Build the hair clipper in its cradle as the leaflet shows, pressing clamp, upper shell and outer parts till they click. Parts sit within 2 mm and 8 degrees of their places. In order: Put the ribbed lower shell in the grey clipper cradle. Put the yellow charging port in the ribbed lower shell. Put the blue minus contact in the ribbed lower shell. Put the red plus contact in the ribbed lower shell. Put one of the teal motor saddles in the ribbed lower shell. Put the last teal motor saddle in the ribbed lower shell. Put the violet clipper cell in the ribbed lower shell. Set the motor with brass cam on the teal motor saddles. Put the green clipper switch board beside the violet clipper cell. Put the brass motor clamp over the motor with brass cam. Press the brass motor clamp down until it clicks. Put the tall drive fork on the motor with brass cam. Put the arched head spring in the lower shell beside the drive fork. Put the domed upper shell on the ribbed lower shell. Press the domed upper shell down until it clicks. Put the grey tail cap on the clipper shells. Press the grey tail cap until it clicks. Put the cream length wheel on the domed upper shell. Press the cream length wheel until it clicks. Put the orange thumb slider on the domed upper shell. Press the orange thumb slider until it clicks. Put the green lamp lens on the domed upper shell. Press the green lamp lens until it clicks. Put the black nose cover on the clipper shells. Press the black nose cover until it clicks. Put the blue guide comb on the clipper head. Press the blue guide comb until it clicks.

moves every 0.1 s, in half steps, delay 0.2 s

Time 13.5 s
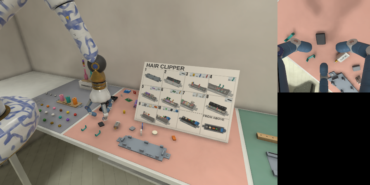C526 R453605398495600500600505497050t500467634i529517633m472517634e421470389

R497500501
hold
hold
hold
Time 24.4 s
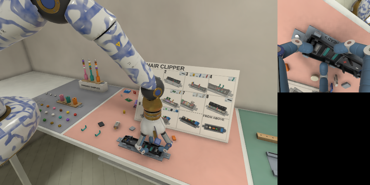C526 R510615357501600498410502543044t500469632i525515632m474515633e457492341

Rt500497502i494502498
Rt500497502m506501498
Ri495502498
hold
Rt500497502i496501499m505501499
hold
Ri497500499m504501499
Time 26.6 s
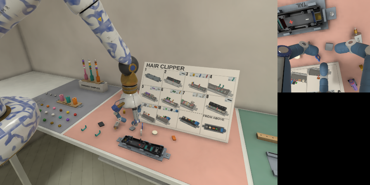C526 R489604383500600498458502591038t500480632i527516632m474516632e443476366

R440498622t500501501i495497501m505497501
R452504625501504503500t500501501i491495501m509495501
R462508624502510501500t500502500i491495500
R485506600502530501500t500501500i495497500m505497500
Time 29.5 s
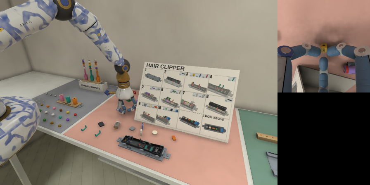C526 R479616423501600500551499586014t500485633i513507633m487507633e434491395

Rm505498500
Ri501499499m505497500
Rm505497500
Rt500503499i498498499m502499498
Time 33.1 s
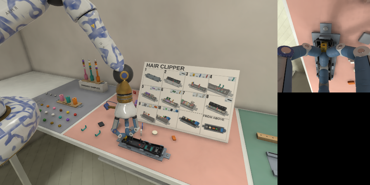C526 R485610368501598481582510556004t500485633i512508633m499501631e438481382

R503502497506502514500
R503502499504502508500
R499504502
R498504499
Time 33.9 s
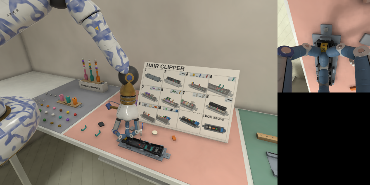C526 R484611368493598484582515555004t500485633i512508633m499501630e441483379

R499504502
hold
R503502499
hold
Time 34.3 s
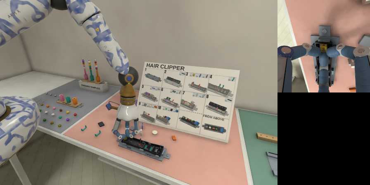C526 R484612369493598484582515555004t500485633i512508633m499501630e441483380

R500500500
hold
hold
R501504498510500501500
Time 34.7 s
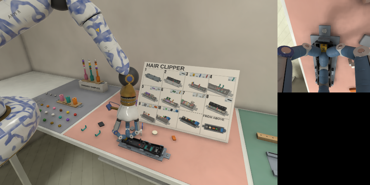C526 R485612369493598484582515555004t500485633i512508633m499501630e442484380

R499506496522500503500
R501504492527500502500
R501502492523500501500
R501504496515500500500
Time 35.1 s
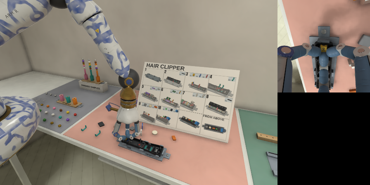C526 R484613368492599493582510556004t500485633i512508633m499501630e444483374

R501506498
hold
hold
Rt500503498i498496498
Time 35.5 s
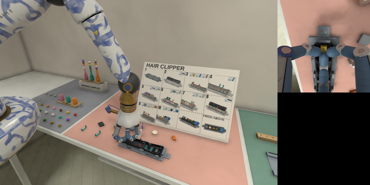C526 R485614368492600502582506557004t500485633i512508633m499501630e447482365

Rt500501499i499499499
Rt500499500i501500500m499500500
Rt500498500i501501500m499501500
Rt500497500i502501500m498501500
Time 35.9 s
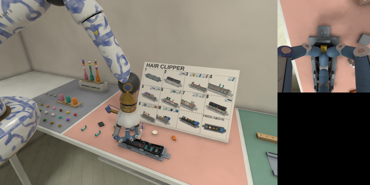C526 R485614368492600502582506557004t500485633i512508633m499501630e447482365

R500498500t500497500i503502500m497502500
Rt500494500i506503500m493504501
Rt500496500i504502500m488507502
Rt500499500i502500500m489506502
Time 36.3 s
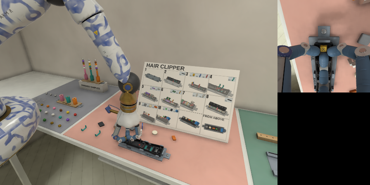C526 R485614368492600502582506557008t500483633i514509632m497502630e447482365

Rt500502499i499499500
R500498500t500502500m496502501
R500486500
R500474500
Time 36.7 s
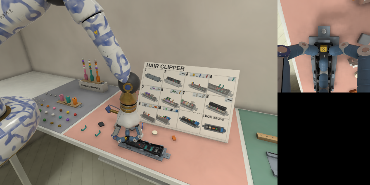C526 R485614368492600502582506557021t500481632i517510632m485508632e447482365

R498470499
R500476500
R500486500
hold
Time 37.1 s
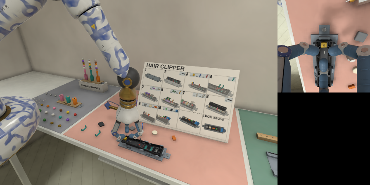C526 R484609368492600502582505557021t500481633i516509632m484509633e445478365

hold
hold
R512494516499492497500t500495500i505503500m495503500
R525488533499486496500t500494500m494503500
R539486548499478496500m495503500
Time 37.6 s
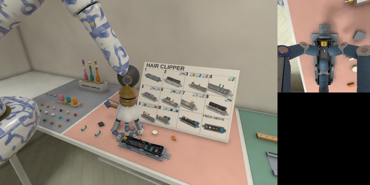C526 R485608368492600502582506557021t500481633i516509632m484509633e444477365

R549486558500474494500
R553488565500470494500
R552490567500472494500
R546494559500476494500
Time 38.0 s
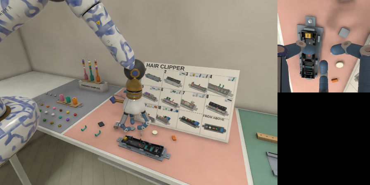C526 R493605377495600500573503569033t500475633i521512632m479512633e444479369

R537502548500480494500
R523512528501488496500
R509520511
R503516503501498498500
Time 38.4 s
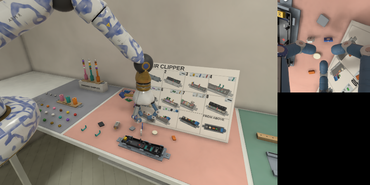C526 R502604389498600499560501580033t500475633i521512632m479512633e446486374

hold
hold
hold
R498514499500502500500
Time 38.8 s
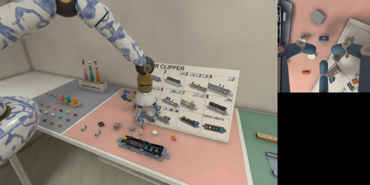C526 R504607391500600500557500582033t500475633i521512632m479512633e447488375

R498530499
R500534500
R500528500503500499500
R500520500
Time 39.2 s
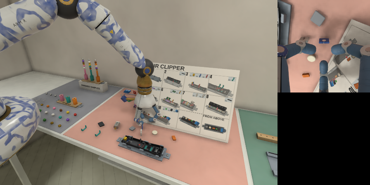C526 R503610391500600500557500582033t500475633i521512632m479512633e448490376

R501512498
R500506500
hold
hold
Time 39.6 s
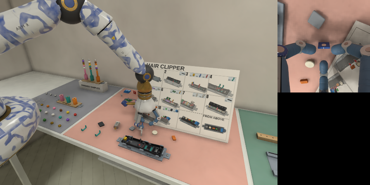C526 R504615391500600501557499582033t500475633i521512632m479512633e449493375

hold
hold
hold
Rt500506500i496498500m504497500
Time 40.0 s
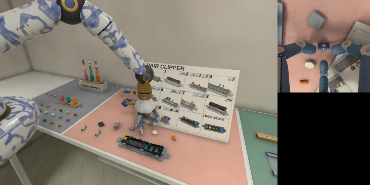C526 R504615391500600501557499582033t500475633i521512632m479512633e449493375

hold
Rt500506500i496498500m504498500
Rt500500499i499499499m501500499
Rt500501498i497497498m503499498
Ri497497497
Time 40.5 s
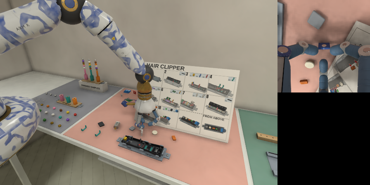C526 R504615391500600501557499582025t500480633i518511633m482510633e449493375

R500498500t500503499i497497498m503498499
R500492500t500503499
R496480492498500499500
R491464482497500501500
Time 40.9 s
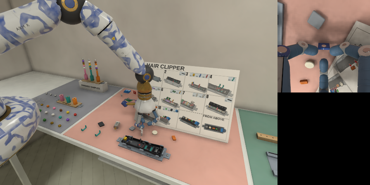C526 R504615391500600501557499582024t500479633i517511632m485509631e449493375

R481452462495498503500
R466450435491498503500
R454458420484512505500
R450474421474532509500
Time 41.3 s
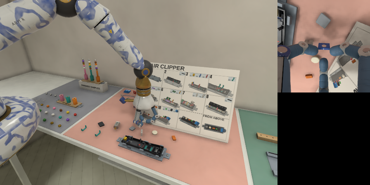C526 R502608387500600499557501582022t500480633i517511632m486508631e447487374

R453494437471544512500
R463510452473546512500
R474522469480536510500
R488532486490518505500
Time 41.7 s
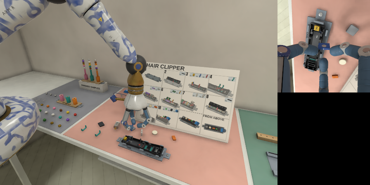C526 R491602371493599484571516569022t500480633i517511632m486508631e441480376

R495528494495506503500
R499514497i498496498
R500502500500500500500
R500500500
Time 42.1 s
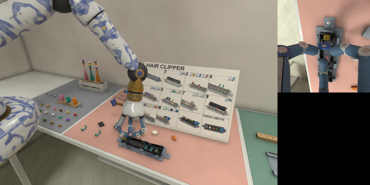C526 R488608367485596477580526554022t500480633i517511632m486508631e443486379

hold
R500500500498498499500
R502500501497494501500
R502504501497492501500
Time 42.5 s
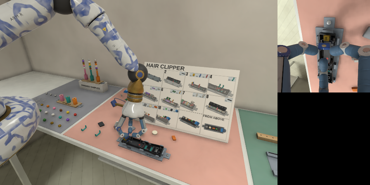C526 R488608366485596477580526554023t500479633i518511632m486508631e443486379

R500508500
R500508500
R500508500
R500506500
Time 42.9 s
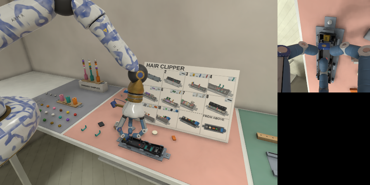C526 R488609366485596475578527557023t500479633i518511632m486508631e443488380

R500504500
R497502501
Rt500503498i498495499
R499500504
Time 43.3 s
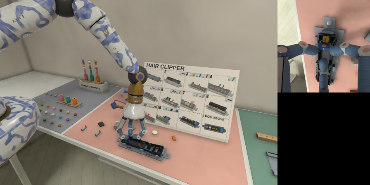C526 R488610366485596475578527557023t500479633i518511632m486508631e444489381

hold
R499500504
R501498504
R499498502503500497500
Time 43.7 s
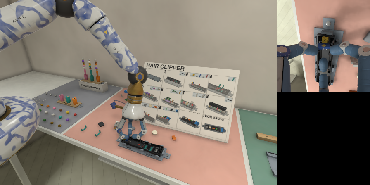C526 R488611367485596475578527557023t500480633i519511633m486508631e444489381

R499500497513500494500
R497500495519500492500
R499500496520500490500
R499500497515502492500
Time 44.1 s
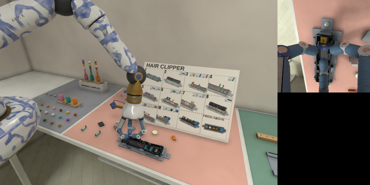C526 R488611368487596477578524557023t500480633i519511633m486508631e444487379

R501502498509502497500
R500504500504500499500
R501502498504500499500
R499502497505500497500t500502499i496496497
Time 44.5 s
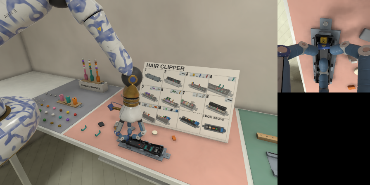C526 R488611367493599490580512559023t500480632i519511633m486508631e445482372

hold
R500500500
hold
hold
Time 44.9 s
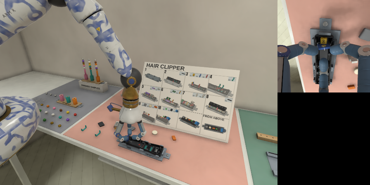C526 R487611367494600492580510559023t500480632i519511633m486508631e445482371

R500490500
R500482500
R500486500
hold
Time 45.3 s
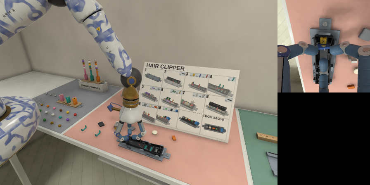C526 R488611367494600492580510559023t500479633i518511633m486508631e445481371

hold
R500492500
R498482499
R496468501
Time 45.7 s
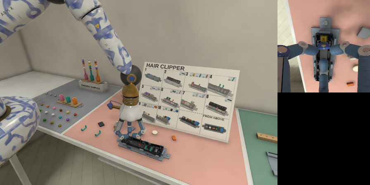C526 R488609367494600492580510559023t500479633i518511633m486508631e444480370

R488462505504500499500
R464474516513500500500
R435496526519500500500
R421512531523500501500
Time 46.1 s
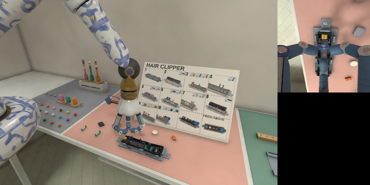C526 R486602368495600495580507560023t500479633i518511633m486508631e441475369

R420520533525500502500
R440534525520500502500
R462542515513500500500t500502499i496496496
R482540509506500500500
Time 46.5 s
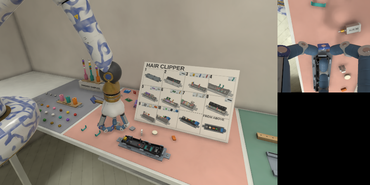C526 R470605375495599511580498560023t500479633i518511633m486508631e439469361

R492532504504500501500
R500518500
hold
R500500500i498496499
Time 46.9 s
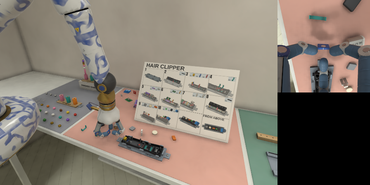C526 R466613377494599515580496560023t500479633i517511632m486508631e444474357

hold
hold
R500506500
R498512499
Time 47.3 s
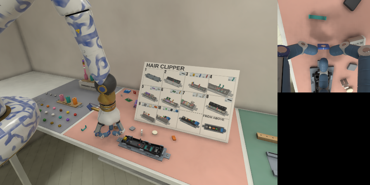C526 R466614377494599515580496560023t500479633i518511632m486508631e445475356

R500512500
R500506500
hold
hold
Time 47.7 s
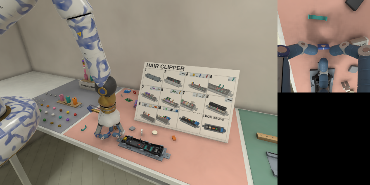C526 R466616377494599515580496560023t500479633i518510632m486508631e446476356

Rt500502499i499498499
Rt500500501i499500500
Rt500499500i501500500m499501500
Rt500498500i502501500m498501500
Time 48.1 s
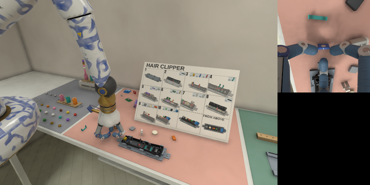C526 R466616377494599515580496560023t500479633i518511632m486508631e446477356

Rt500497500i503501500m497502500
Rt500497500i503502500m495503501
Ri502501500m495503501
Rt500499499m496502501
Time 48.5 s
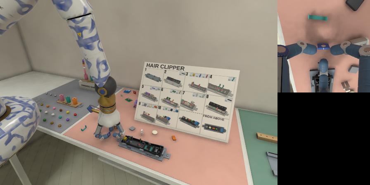C526 R466616377494599515580496560028t500476633i520512632m484509631e446477356

hold
Rm499501501
R500494500
R500488500
R500476500
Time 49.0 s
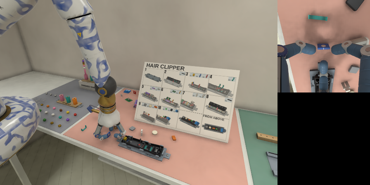C526 R466616377494599515580496560033t500475633i521512632m479512632e446477356

R500460500498500499500
R497454501490498497500
R497460503478494491500
R498478506476494490500
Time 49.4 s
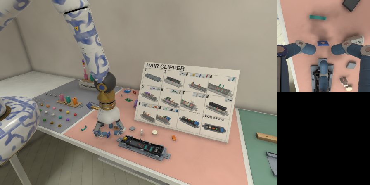C526 R466611377494599515580496560033t500475632i521512632m479512633e443472356

R500500506483496493500
R502510501
R501508498
hold
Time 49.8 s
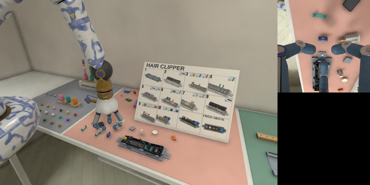C526 R466605377499600502578499563033t500475632i521512632m479512633e434468370

hold
hold
R501516498498510499500
R501530498498518499500
